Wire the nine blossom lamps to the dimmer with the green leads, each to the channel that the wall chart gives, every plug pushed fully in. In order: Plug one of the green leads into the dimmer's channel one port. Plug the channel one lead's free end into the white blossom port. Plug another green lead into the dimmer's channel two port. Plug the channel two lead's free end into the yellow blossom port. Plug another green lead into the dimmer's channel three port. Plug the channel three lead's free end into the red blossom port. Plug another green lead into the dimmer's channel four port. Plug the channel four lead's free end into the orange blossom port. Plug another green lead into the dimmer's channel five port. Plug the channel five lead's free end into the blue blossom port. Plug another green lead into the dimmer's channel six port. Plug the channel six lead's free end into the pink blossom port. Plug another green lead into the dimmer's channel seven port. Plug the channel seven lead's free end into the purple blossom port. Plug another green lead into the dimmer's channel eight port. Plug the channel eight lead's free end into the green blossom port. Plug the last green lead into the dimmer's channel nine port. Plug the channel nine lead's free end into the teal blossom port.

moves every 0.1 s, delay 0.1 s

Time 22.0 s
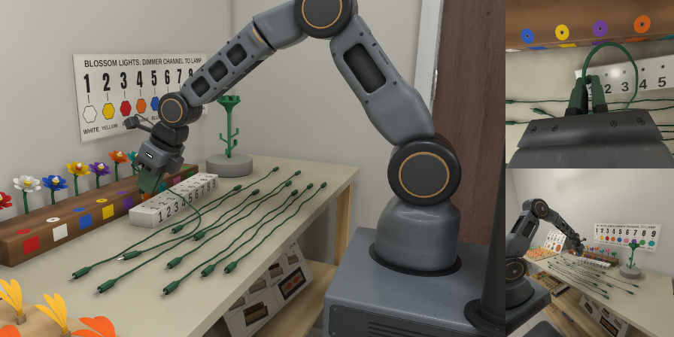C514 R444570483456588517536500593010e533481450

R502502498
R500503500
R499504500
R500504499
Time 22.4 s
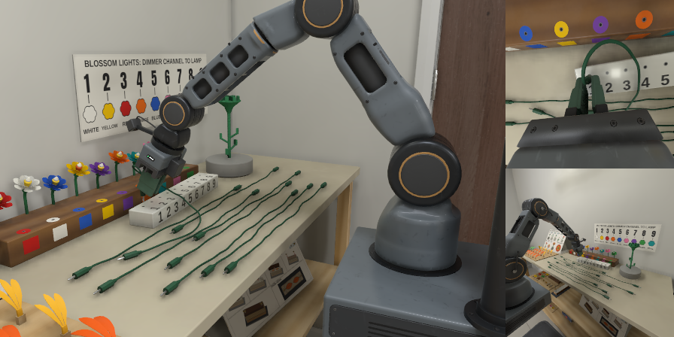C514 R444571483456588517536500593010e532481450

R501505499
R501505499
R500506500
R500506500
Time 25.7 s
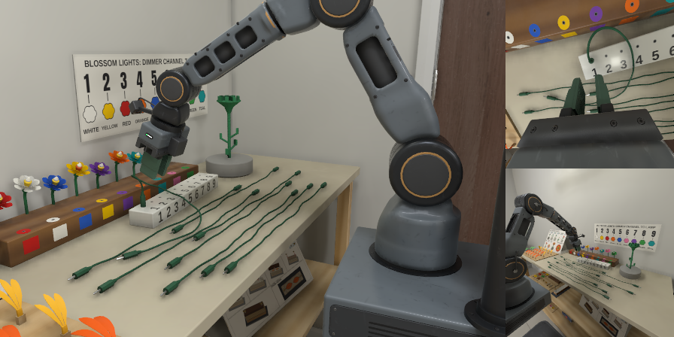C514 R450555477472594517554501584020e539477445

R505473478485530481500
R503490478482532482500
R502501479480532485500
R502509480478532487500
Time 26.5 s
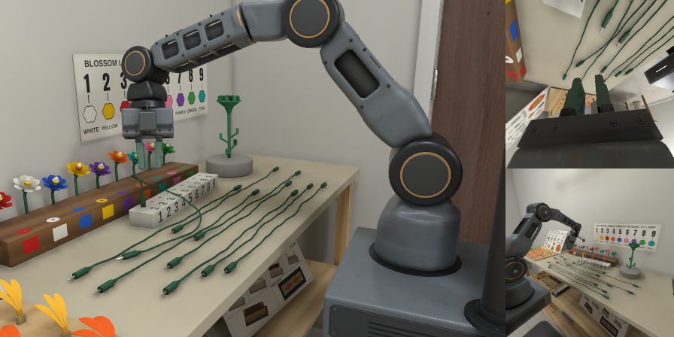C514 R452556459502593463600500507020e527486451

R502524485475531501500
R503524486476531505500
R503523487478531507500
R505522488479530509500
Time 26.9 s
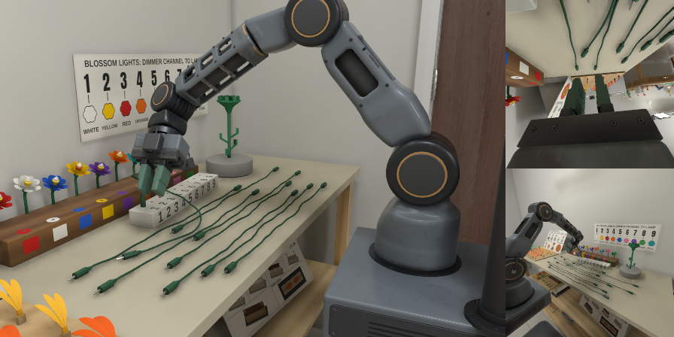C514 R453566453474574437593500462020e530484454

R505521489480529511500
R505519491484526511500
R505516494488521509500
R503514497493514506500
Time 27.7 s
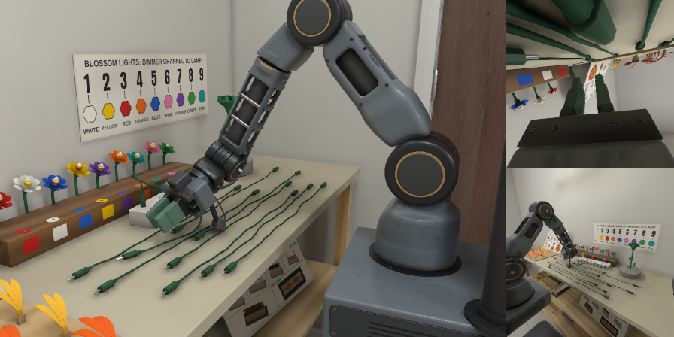C514 R455577448435547440568500427020e531484456

hold
hold
hold
R496501495500501500500
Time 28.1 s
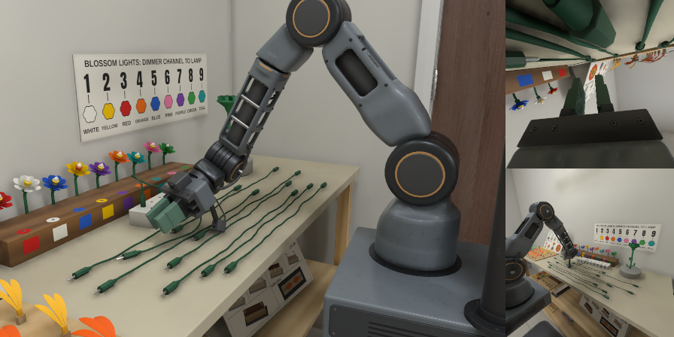C514 R455577448435547440568500427020e530485456

R490502490501502500500
R483505484501502500500
R479509480500502500500
R482514483500502500500
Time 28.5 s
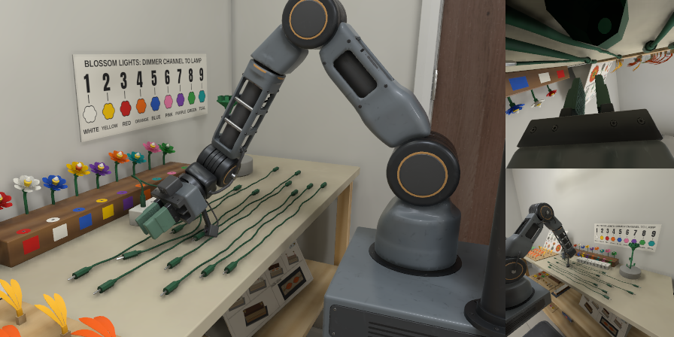C514 R449579442434547442566500425020e526487453

R489517489
R495514495
R498509498
R500504500
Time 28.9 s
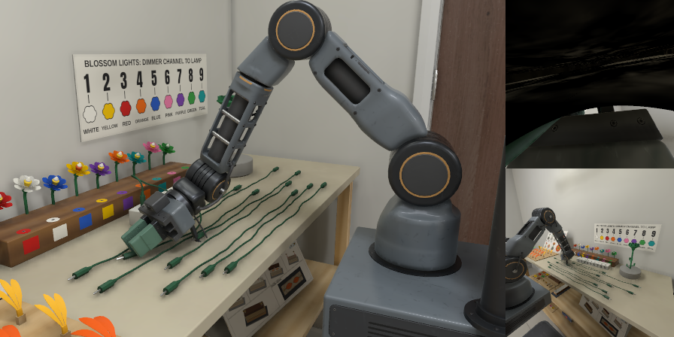C514 R446585439433547443565500424020e522491452

hold
hold
R500501500500500500480
hold
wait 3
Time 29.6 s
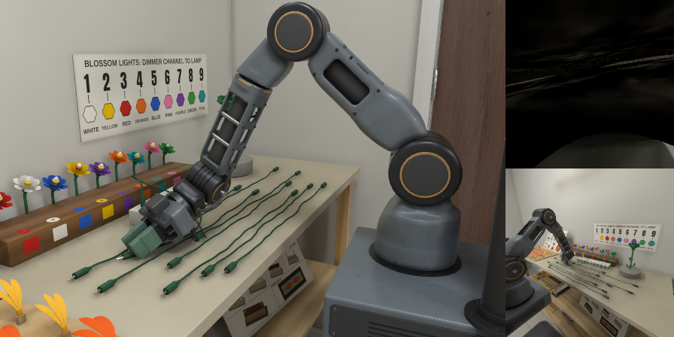C514 R445585439433547443565501424013e521491453

hold
hold
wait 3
R501494500
R502486500500498498500
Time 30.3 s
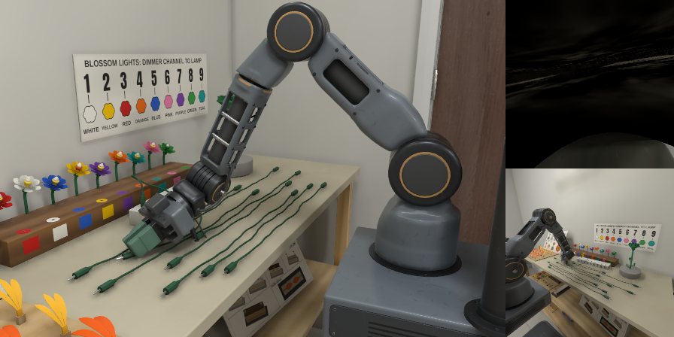C514 R446585439433547443565500424010e522490452

R504473502503493496500
R506465504507487493500
R504464505512480490500
R500468507516474488500
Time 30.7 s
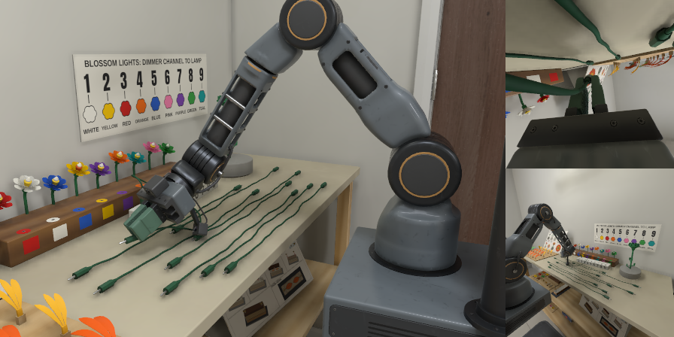C514 R448573440445556438575500434010e529484451

R494475509519472488500
R489481509521472490500
R484486508523471492500
R482491506523471494500
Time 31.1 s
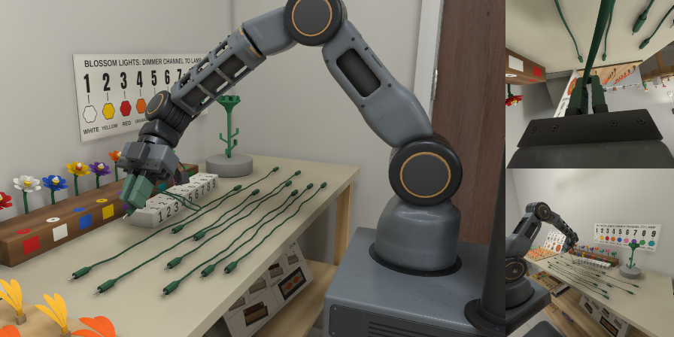C514 R445563444481580443595501469010e525487449

R481493506523470497500
R480495506524470500500
R479497505524471503500
R478498505523471505500
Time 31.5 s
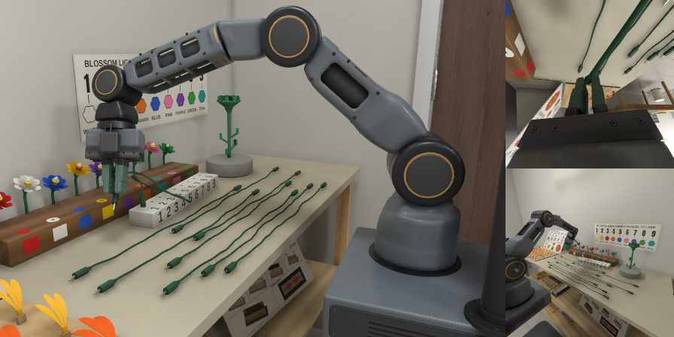C514 R436560447503596472599501513010e515496445

R477499505522470507500
R477500506522470510500
R475501506521471513500
R474500507519471515500
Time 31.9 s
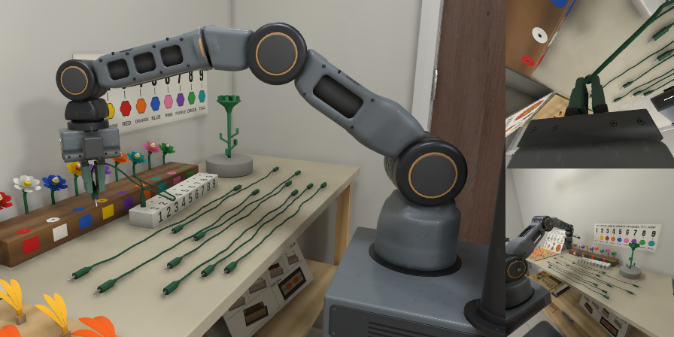C514 R426560449497600505584500554010e511500439

R470501508517471516500
R468503508514472517500
R470510508510478515500
R475515507507484512500
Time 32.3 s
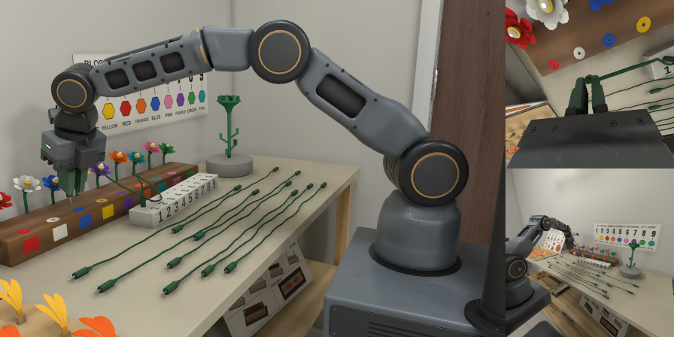C514 R413561452469593521556500583010e511499437

R484516505504490507500
R494512502501496503500
R499508501
R500504500500500501500
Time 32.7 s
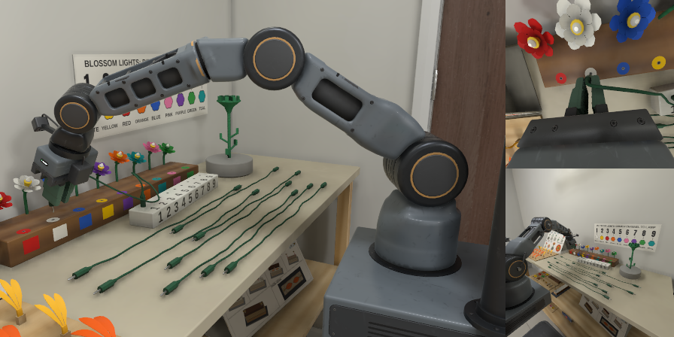C514 R407566454459589521545500589010e509502438

hold
hold
hold
hold
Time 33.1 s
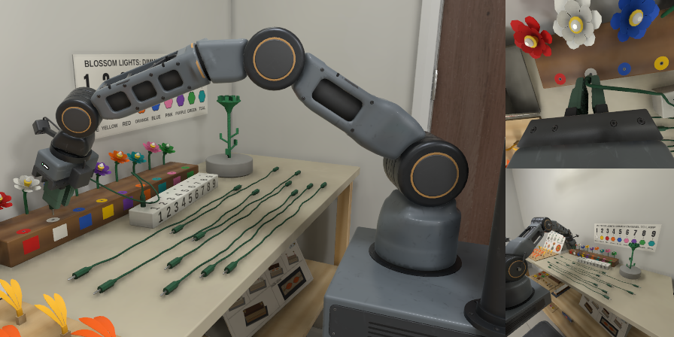C514 R407567454458588521545500589010e510502438

hold
R500501501
R499503502500500501500
R499505502
R500506501
R500506500
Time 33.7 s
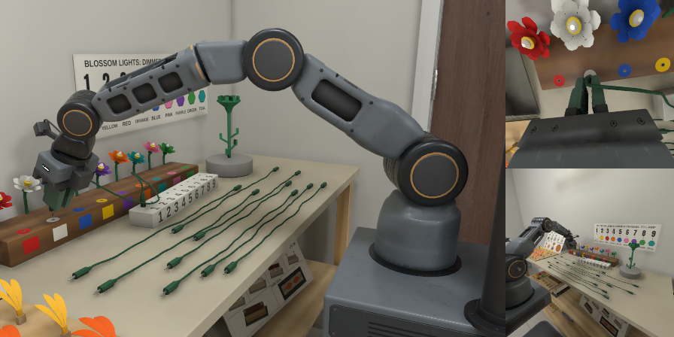C514 R407569454457588521545500589010e509502438

R500505500
R500505500
R500506500
R501507500
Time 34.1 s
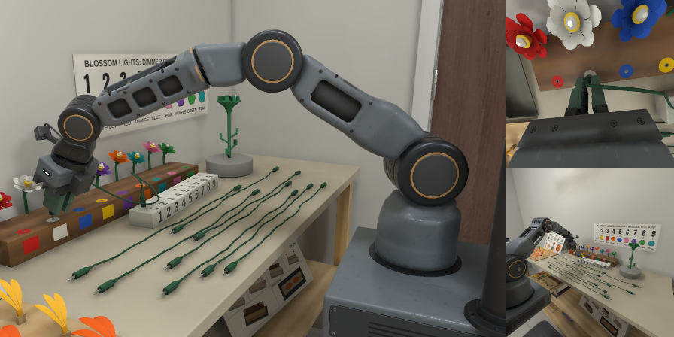C514 R407571454457588521545500589010e509503438

R501507500
R501507500
R501508500
R501509500500500499500
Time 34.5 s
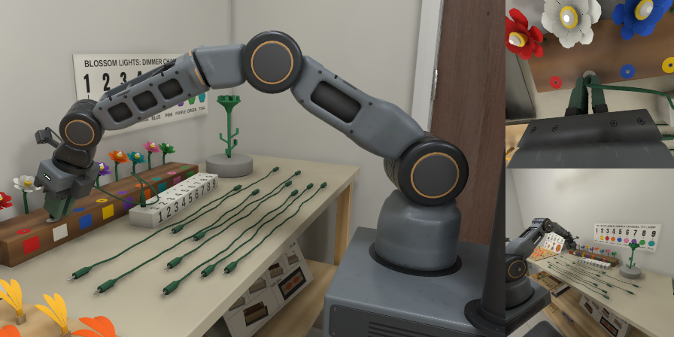C514 R407572454456587522545501589010e509503438

R501510500
R501508500
R501508500
hold
hold
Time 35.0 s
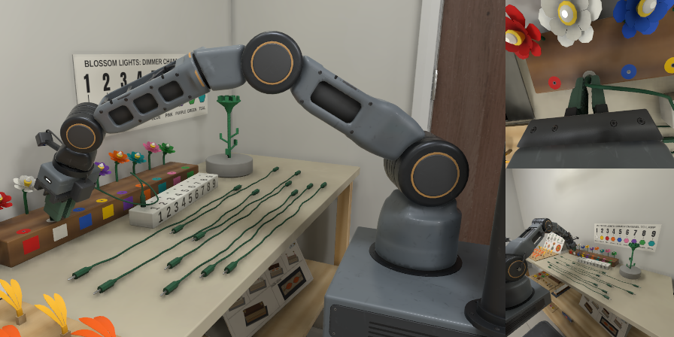C514 R407573454456587522545500589010e509503438

R501504500
R501501501500500498514
R501500501500500498510
hold
hold
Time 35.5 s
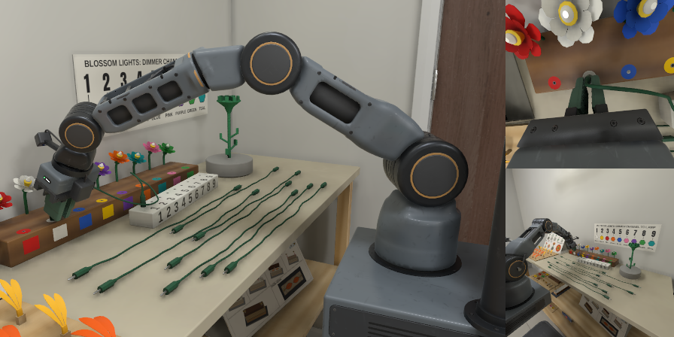C514 R407573454457588522545500589019e508503438

hold
hold
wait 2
R502494499
R505487498
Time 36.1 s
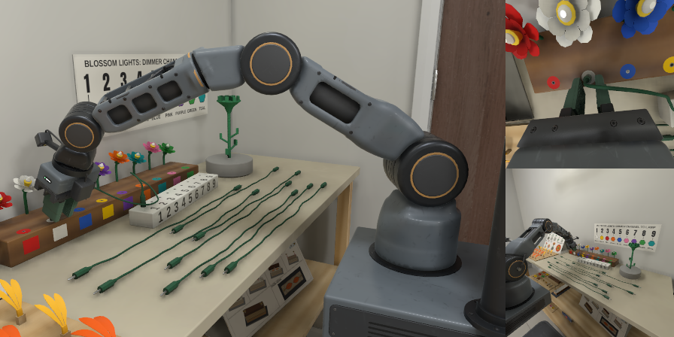C514 R407573454457588522545500589020e509503438

R509474499499498499500
R513462502498496497500
R517451507497494494500
R521446512496491491500
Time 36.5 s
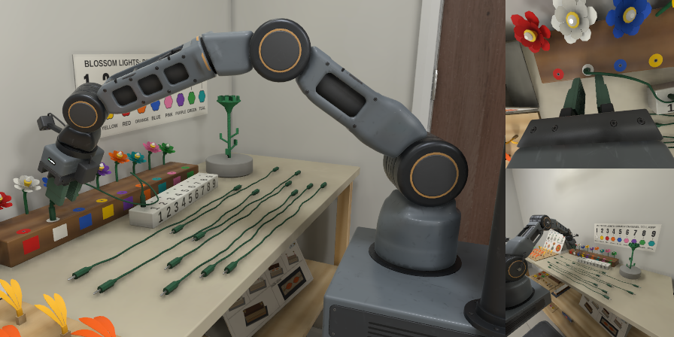C514 R412560455459589519542500591020e515495439

R525446520495487487500
R530453527495484484500
R534465534495481481500
R537480537496479479500
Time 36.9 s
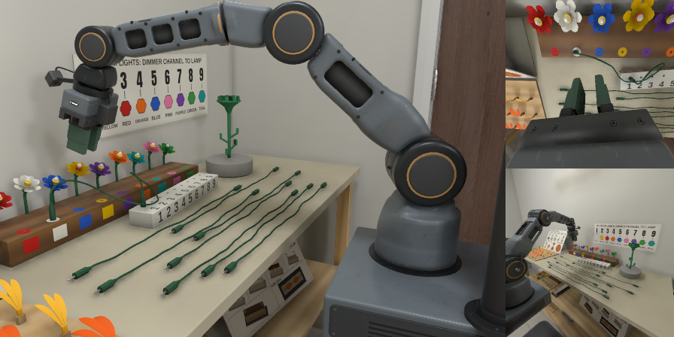C514 R424539464475597506523500597020e519492446

R539495539498478478500
R540506541500478477500
R538514541501479478500
R536519539503479478500
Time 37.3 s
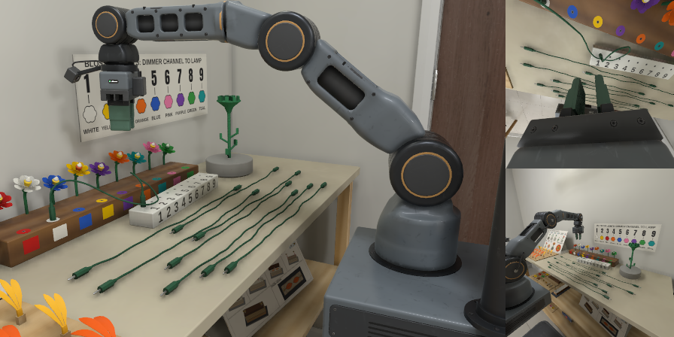C514 R440537480506600501491499600020e516497454

R536523538505479479500
R535525537506480480500
R534527537508481480500
R534529537509480481500
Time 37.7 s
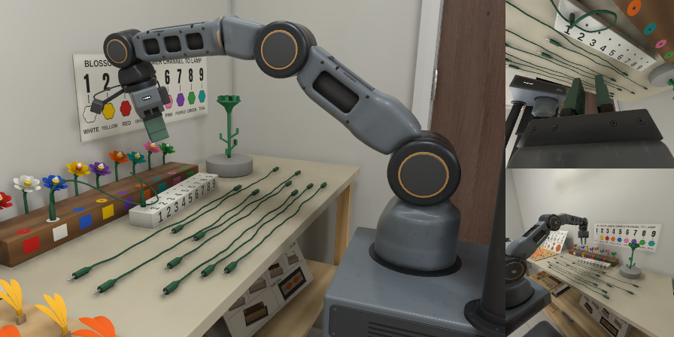C514 R455547496533593514462500592020e517498458

R533530535510480482500
R533529535512481483500
R532530534513480484500
R532529533514480485500
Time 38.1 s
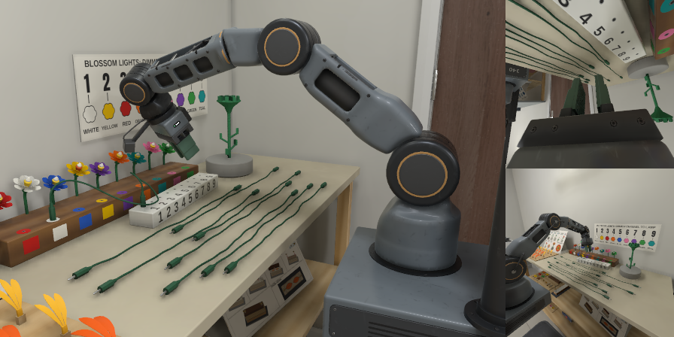C514 R469559511548579539437500578020e519496459

R531528533515480486500
R531527532516480487500
R526523526514482490500
R521520520512485492500
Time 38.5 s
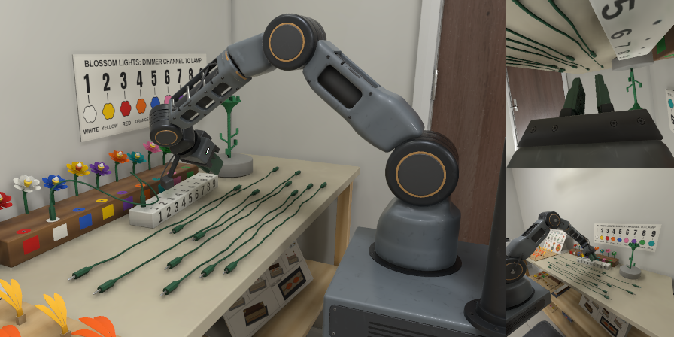C514 R482571525547557567418500557020e521494461

R513516513508490495500
R506512507504495498500
R502506502502498499500
R501503501
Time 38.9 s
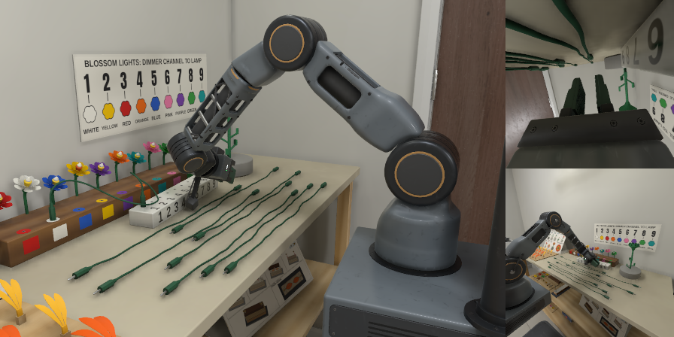C514 R487576530541548578411500546020e521496462

hold
R500501500
hold
hold
hold
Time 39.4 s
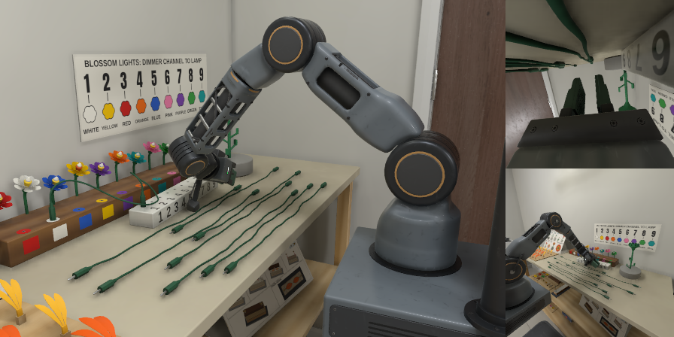C514 R487577530541547578411500546020e520496462

R502500504500498500500
R504501509500497500500
R507502517500495500500
R509505522500494500500
R509508523500494500500
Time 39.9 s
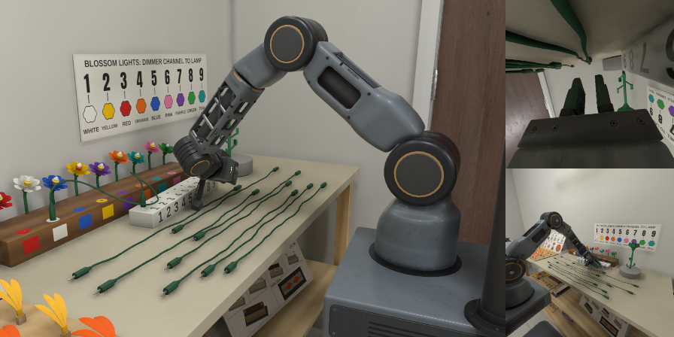C514 R488578534537547580409500542020e522495464

R508511520500495501500
R506513514
R504513507
R501511503
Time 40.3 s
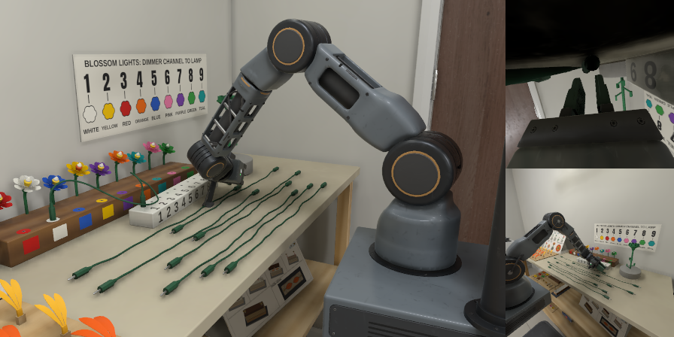C514 R492583542532547582407500536020e523498469

R500507501
hold
hold
R500504500500500500480
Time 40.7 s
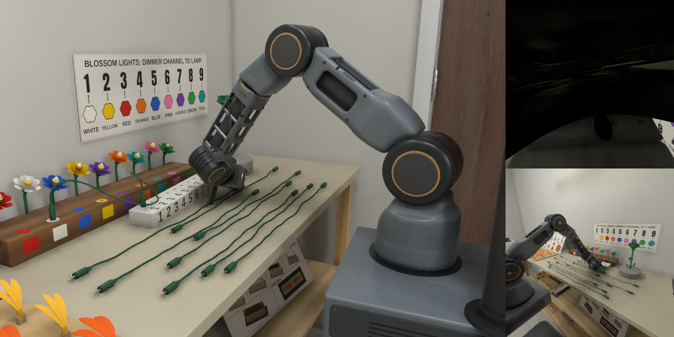C514 R492584543532547583407500536020e522499470

hold
hold
hold
hold
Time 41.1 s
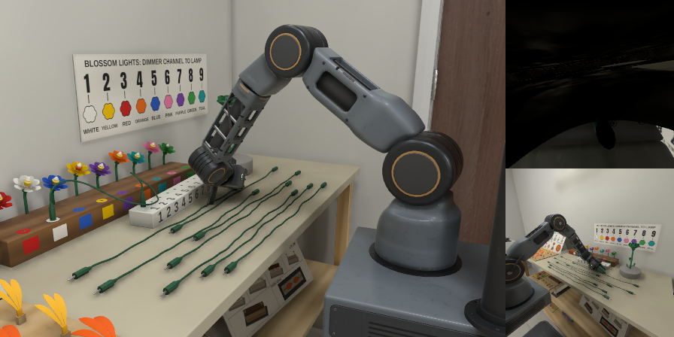C514 R493584543532546583407500536012e522499470

hold
hold
hold
R498497500499500501500
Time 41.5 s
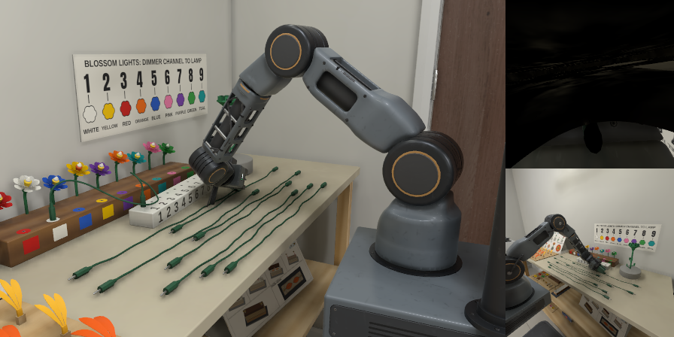C514 R493584543532546583407500536010e522499470

R496490498497502502500
R491483492492509504500
R485480484487515507500
R480484478482521510500
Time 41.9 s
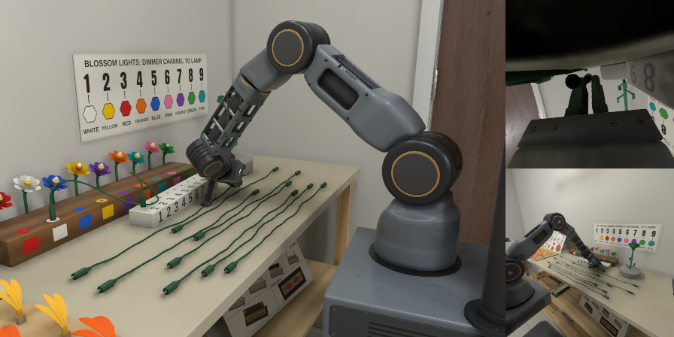C514 R490579540537554576410499544010e523496467

R477487473479524513500
R475489471479525516500
R476490470481526519500
R478492470483526520500
